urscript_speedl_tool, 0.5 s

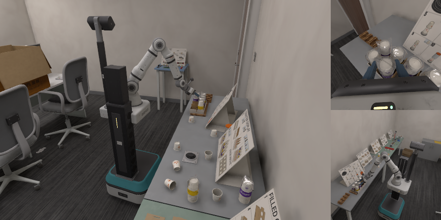R 276 693 1769, 69 62 37, 48 -1 -88, 51. Base. Camera 1606, -1 43 90, 100 1 0

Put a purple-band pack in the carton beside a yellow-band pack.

speedl(in_tool([-0.022, 0.000, 0.018, 0.00, 0.00, 0.00]), a=5)
rq_move(158)
set_base([0.000, 0.000, 0.000])
